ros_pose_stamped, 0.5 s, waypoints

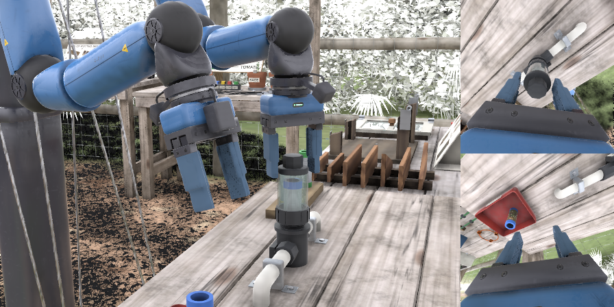R 562 -316 187, 33 -7 -94, 21 98 0, 62. L 564 -67 169, 3 0 -100, -71 -71 -2, 64. Base. Camera 913 -959 402, -45 87 -21, 89 46 -1
right_pose: {position: {x: 0.5616, y: -0.3160, z: 0.1868}, orientation: {x: 0.102, y: 0.980, z: -0.018, w: 0.173}}
right_gripper: {position: 0.0625}
left_pose: {position: {x: 0.5642, y: -0.0672, z: 0.1687}, orientation: {x: -0.924, y: 0.382, z: -0.015, w: 0.006}}
left_gripper: {position: 0.0640}
base: {forward: 0.0000, left: 0.0000, turn_left: 0.000}

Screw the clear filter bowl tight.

right_pose: {position: {x: 0.5615, y: -0.3162, z: 0.1867}, orientation: {x: 0.102, y: 0.980, z: -0.018, w: 0.173}}
left_pose: {position: {x: 0.5636, y: -0.0669, z: 0.1575}, orientation: {x: -0.924, y: 0.382, z: 0.001, w: -0.001}}
base: {forward: 0.0001, left: -0.0002, turn_left: 0.000}
